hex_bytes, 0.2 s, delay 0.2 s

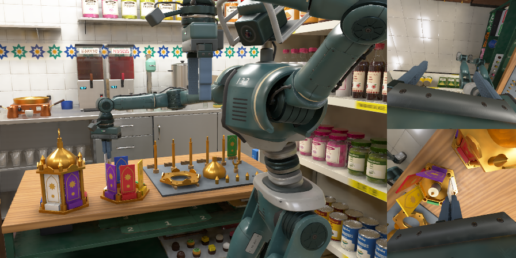R -354 371 1375, 0 100 0, -99 0 16, 3. L 10 54 669, 0 100 0, -17 0 99, 110. Base. Camera 538, 0 19 98, 100 1 0

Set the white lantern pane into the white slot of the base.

7FF7F383F7FF8007E4FFF800800800800800800000800800800
